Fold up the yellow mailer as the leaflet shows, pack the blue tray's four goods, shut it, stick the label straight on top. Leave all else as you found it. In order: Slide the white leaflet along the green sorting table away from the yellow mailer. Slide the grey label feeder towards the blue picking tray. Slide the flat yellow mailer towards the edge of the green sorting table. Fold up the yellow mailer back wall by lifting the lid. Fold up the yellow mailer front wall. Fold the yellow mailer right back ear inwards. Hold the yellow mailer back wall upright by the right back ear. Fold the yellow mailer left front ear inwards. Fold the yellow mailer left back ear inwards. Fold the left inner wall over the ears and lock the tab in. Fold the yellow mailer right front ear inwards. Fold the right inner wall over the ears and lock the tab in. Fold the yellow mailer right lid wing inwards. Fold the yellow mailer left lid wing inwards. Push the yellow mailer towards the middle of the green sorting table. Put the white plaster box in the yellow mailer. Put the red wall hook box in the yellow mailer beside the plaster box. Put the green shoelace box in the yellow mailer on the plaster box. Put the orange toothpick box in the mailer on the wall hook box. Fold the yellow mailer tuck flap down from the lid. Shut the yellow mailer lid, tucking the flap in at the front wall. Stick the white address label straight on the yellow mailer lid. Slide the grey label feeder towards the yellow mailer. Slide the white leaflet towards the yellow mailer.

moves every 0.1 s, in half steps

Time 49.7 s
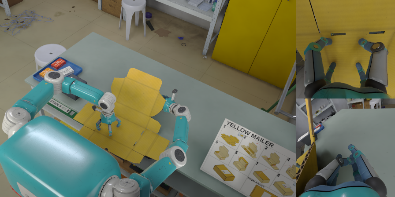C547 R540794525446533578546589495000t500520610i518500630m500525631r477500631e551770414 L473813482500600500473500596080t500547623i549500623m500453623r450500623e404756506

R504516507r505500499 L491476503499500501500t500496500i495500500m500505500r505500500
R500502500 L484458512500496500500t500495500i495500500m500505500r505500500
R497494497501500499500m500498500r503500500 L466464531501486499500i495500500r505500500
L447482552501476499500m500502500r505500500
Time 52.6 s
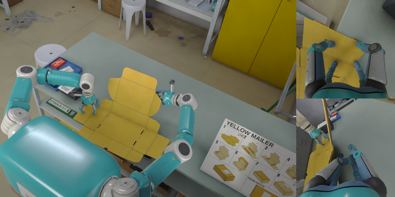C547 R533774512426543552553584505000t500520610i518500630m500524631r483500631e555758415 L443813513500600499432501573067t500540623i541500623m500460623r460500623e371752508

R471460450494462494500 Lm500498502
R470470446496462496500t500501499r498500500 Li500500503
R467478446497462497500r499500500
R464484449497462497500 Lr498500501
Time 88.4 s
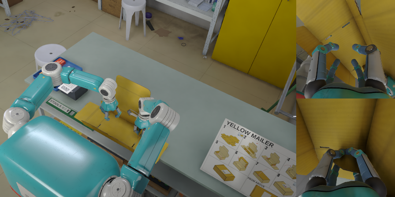C547 R517810473493599487596510525001t500494622i507500623m500508622r493500622e535713425 L475792488504600507535492594047t500531623i530500623m500470623r469500623e404743507

R501536499 L487484498504538499500
L487486498504538499500
L489486500504538499500
L489484500504538499500
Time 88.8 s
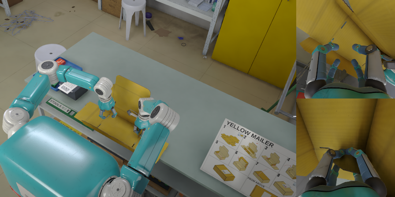C547 R517810473493599488596510525001t500494622i507500623m500508622r493500622e535713425 L472788487508599508560489580047t500531623i530500623m500470623r469500623e400741508

L489484500504538499500
L489484497504538499500
L489486497504538499500
L489486500504538499500
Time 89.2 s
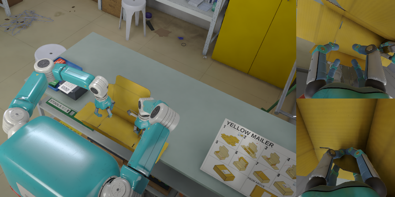C547 R517810473493599488596510525001t500494622i507500623m500508622r493500622e535713425 L469785486512599509579485559047t500531623i530500623m500470623r469500623e396739509

L487486501504538499500
L484486498504538499500
L477490497503538494500
L469496497500536492500e446496502
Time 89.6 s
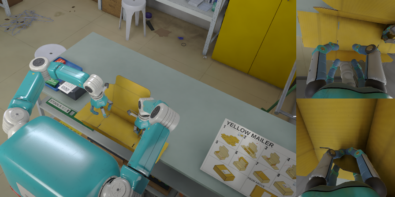C547 R517810473493599488596510525001t500494622i507500623m500508622r493500622e535713425 L465782485517598508592481534047t500531623i530500623m500470623r469500623e390738509

L459500498500536489500
L455504497499536487500
L452506496499534484500
L452506496497534483500
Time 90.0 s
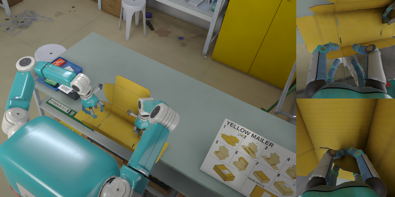C547 R517810473493599488596510525001t500494622i507500623m500508622r493500622e535713425 L455783483528596502595471509047t500531623i530500623m500470623r469500623e374739509

L452506496496534484500
L453506495496536484500
L453506495499536484500
L452506496499534484500
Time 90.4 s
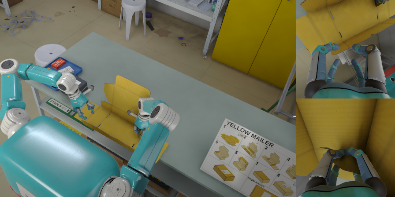C547 R517810473493599488596510525001t500494622i507500623m500508622r493500622e535713425 L445784481539591491590460485047t500531623i530500623m500470623r469500623e354741503

L452506496497534486500
L455504497497534486500
L465504498497528489500
L477504500499520493500
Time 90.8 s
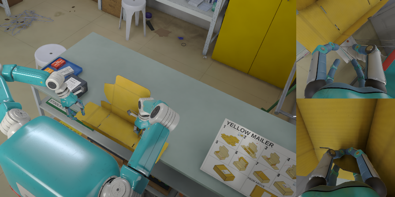C547 R517810473493599488596510525001t500494622i507500623m500508622r493500622e535713425 L435785479546587480580450466047t500531623i530500623m500470623r469500623e339738495

L491502503499510496500
L499500504499504499500
hold
hold
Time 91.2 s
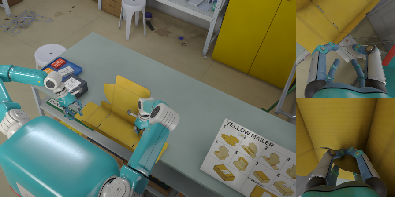C547 R517810473493599488596510525001t500494622i507500623m500508622r493500622e535713425 L434785479546586477577448462047t500531623i530500623m500470623r469500623e337737493

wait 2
L506500506
L507502507
hold
L503502506
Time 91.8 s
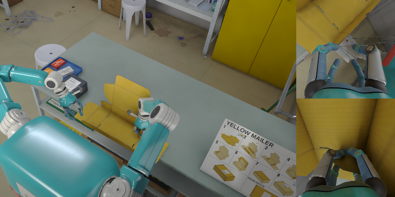C547 R517810473493599488596510525001t500494622i507500623m500508622r493500622e535713425 L434785479546586477577448462047t500531623i530500623m500470623r469500623e337738493

hold
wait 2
Lt500496501i499500501m500501501r502500502
Lt500479501i495500504m500505504r501500505
Lt500462496i491500507m500509506r510500507
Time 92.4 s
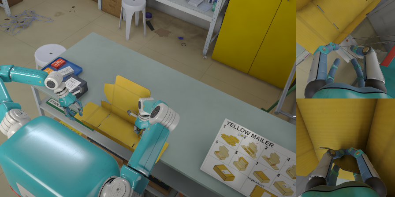C547 R517810473493599488596510525001t500494622i507500623m500508622r493500622e535713425 L434785479546586477577448462034t500519625i529500626m500471626r469500626e337738493

Lt500452486i490500506m500507506r511500506
Lt500466487i494500504m500510503r512500503
Li493500500
Li495500500r506500499
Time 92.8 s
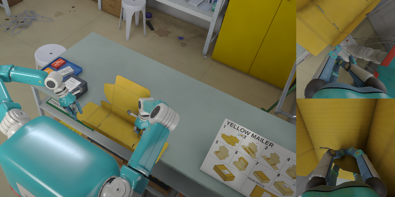C547 R517810473493599488596510525001t500494622i507500623m500508622r493500622e535713425 L434785479546586477577448462000t500482615i521500631m500476631r480500631e337738493

Lt500497498i495500499m500506499
Lt500496497
L503510497499504499500
L502522487499512496500
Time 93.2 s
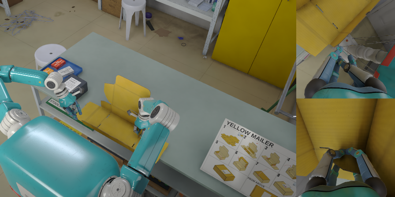C547 R517810473493599488596510525001t500494622i507500623m500508622r493500622e535713425 L434787478547585476576448461000t500481614i517500630m500476631r483500630e337738493

L499542470500520492500t500496496
L501560458500528489500t500496497m500505499
L502566459499528490500t500497497
L505562470499524493500t500494495
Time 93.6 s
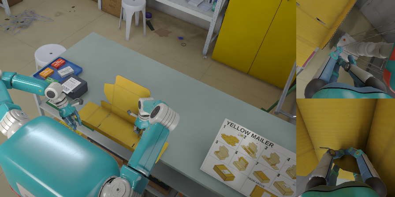C547 R517810473493599488596510525001t500494622i507500623m500508622r493500622e535713425 L434797470548582468564443449000t500482615i517500630m500476631r482500630e337746493

L509552494501516496500t500495496
L514538520501508499500t500495495
L515516547500506500500t500498498
L512496564501508501500
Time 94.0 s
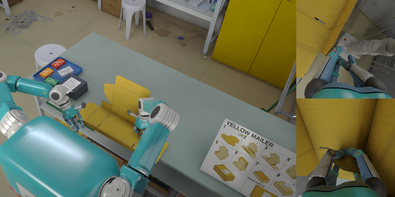C547 R517810473493599488596510525001t500494622i507500623m500508622r493500622e535713425 L436805474546581464558442443000t500482614i517500630m500476631r482500630e339753495

L519486571504512499500t500497497m500505498e527496516
L533484568504518499500t500497497
L547488557506520500500i500500501m500505498
L559492546507522499500t500497497m500503499
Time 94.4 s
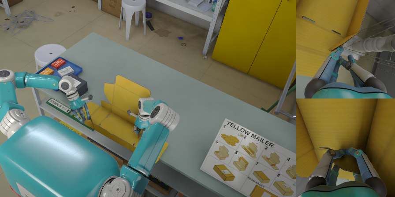C547 R517810473493599488596510525001t500494622i507500623m500508622r493500622e535713425 L443802487542582462549444433000t500481614i516500630m500477630r482500630e347754499

L567496529503524494500i502500501
L572502514499524490500t500497497i501500500m500503500
L571508495496524484500i501500500
L567512480495526483500t500496497i502500500
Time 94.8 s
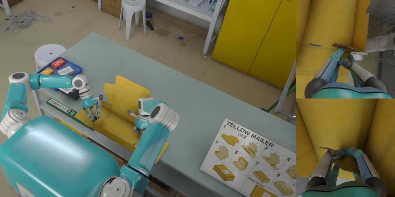C547 R517810473493599488596510525001t500494622i507500623m500508622r493500622e535713425 L457803488541578453530440426000t500481613i513500630m500476631r482500630e362761504

L554512470492526483500t500497498
L542510465490526481500t500496497i505500501
L527510468492520486500t500497497i505500501
L516508473494512491500t500498498i502500501
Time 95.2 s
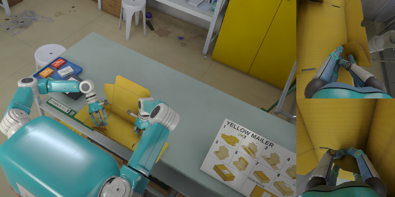C547 R517810473493599488596510525001t500494622i507500623m500508622r493500622e535713425 L465805480541570442511433427000t500481613i518500631m500476631r483500630e371768504

L510506485499506496500
L506502494499502499500i499500500
Lt500497497i499500500m500504499
hold
Li501500500
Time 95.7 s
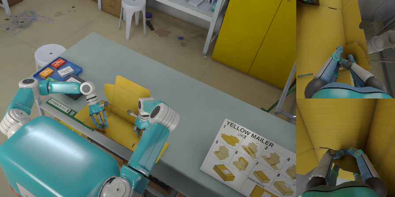C547 R517810473493599488596510525001t500494622i507500623m500508622r493500622e535713425 L466805478541569441509432427000t500481613i519500631m500477631r483500630e372770504

Li499500499
L501500504t500498498
L498500513500496503500t500497497i499500499
L494496523503494506500t500498498i499500499r499500501
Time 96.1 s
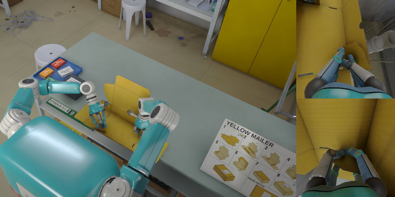C547 R517810473493599488596510525001t500494622i507500623m500508622r493500622e535713425 L465805479541570441510433427000t500481613i513500630m500477631r484500630e372769504

L491486531507490504500t500497497i505500501
L492476535511490503500t500497498r498500501
L498464533516492496500t500497497r498500500
L505454528521498488500r497500501
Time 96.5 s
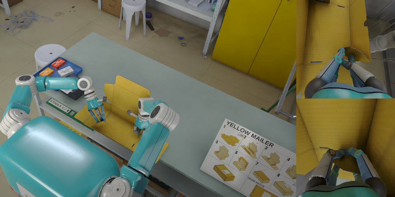C547 R517810473493599488596510525001t500494622i507500623m500508622r493500622e535713425 L464800485544575450515439422000t500481613i513500630m500477631r481500631e369764505

L508448523526500483500t500498498
L510446521526500483500r497500500
L508458517519500488500r499500500
L507472516511500492500r502500499
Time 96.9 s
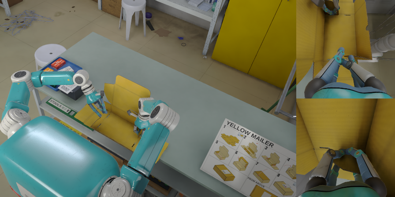C547 R517810473493599488596510525001t500494622i507500623m500508622r493500622e535713425 L465791489552577462509451413000t500481613i514500630m500477631r480500631e366758505

L504486510507500496500t500497497
Lt500497498
hold
Lt500497497
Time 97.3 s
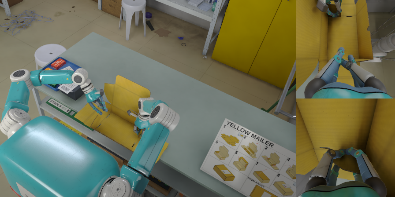C547 R517810473493599488596510525001t500494622i507500623m500508622r493500622e535713425 L465788490554577466508455411000t500481614i514500630m500477631r482500630e365757506

Lt500498498
Lt500498498
L498502510499502499500
L487504524500502494500
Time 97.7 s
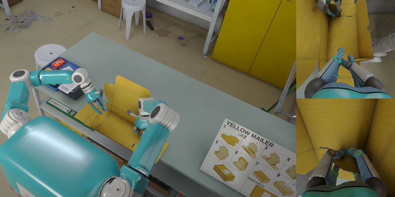C547 R517810473493599488596510525001t500494622i507500623m500508622r493500622e535713425 L465788491555576465507454411000t500481613i514500630m500477631r482500630e365758505

L471506542499502487500
L454510564497504480500i499500499
L442512581498504475500i504500501
L436512587499506473500i505500501
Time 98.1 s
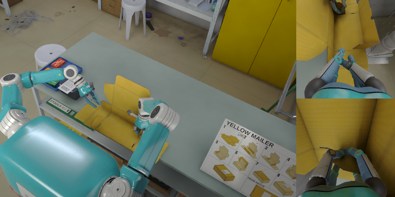C547 R517810473493599488596510525001t500494622i507500623m500508622r493500622e535713425 L454790505565566463497453412000t500481613i513500630m500477631r482500630e354761501

L446514588498508475500
L473520587498512477500
L503528583497516480500i499500499
L530534580499520484500
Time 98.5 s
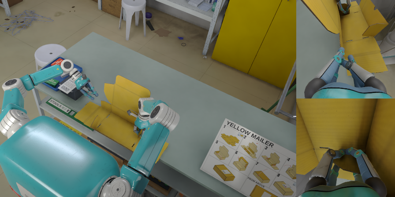C547 R517810473493599488596510525001t500494622i507500623m500508622r493500622e535713425 L450794523571554455481453414000t500481613i512500630m500477631r482500630e355768499

L550538569500520489500i505500501
L567542538499514493500
L571542512500508497500
L558534499
